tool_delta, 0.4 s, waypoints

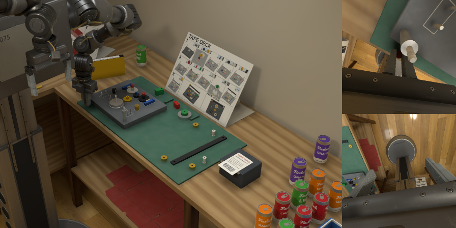R -361 801 1311, 0 100 0, -72 0 -70, 110. L -393 1301 1969, 0 100 0, 86 1 -51, 13. Base. Camera 1335, 0 57 82, 100 0 0

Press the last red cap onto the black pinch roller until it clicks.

R500500500 L526514403500500471487 B500500500
